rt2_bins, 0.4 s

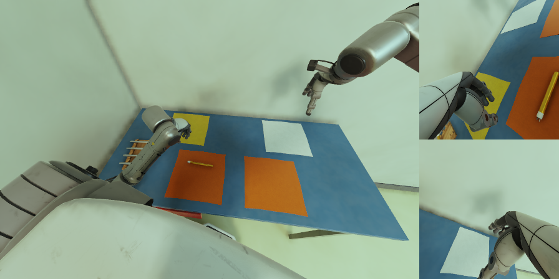R 670 -127 464, 0 0 -100, 100 0 0, 104, tips 9 -10 133, 25 112 135, 7 113 135, -11 113 131. L 463 333 241, -4 15 -99, -97 21 7, 26, tips 15 -30 134, 25 -72 135, 6 -71 135, -12 -72 131. Base. Head 24 52. Camera 124 31 791, 56 25 -79, 41 -91 0

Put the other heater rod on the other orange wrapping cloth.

0 128 128 128 128 128 128 0 128 128 128 128 128 128 128 128 128 128 128 128 149 197 128 130 134 84 193 128 128 128 128 128 128 128 128 128 128 128 128 128 128 128 128 128
